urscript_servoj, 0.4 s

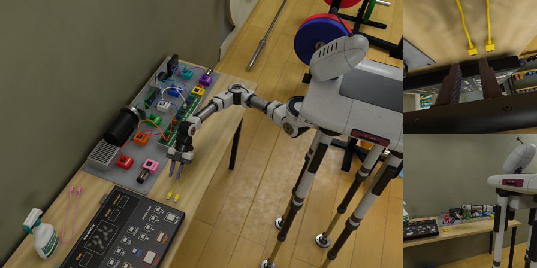R joints 29 78 -88 105 95 -53 158, 678 356 920, -4 70 -71, -100 -5 1, 26. Torso joints 647. Base. Camera 209 1309 2415, 23 -62 -75, -92 -39 4
servoj([0.5041, 1.3698, -1.5404, 1.8398, 1.6533, -0.9195, 2.7662])
rq_move(195)
set_torso([0.647])
set_base([0.000, 0.000, 0.0000])

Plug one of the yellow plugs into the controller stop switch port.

servoj([0.4660, 1.3638, -1.5510, 1.8288, 1.6082, -0.8899, 2.8097])
set_base([0.000, 0.000, 0.0001])
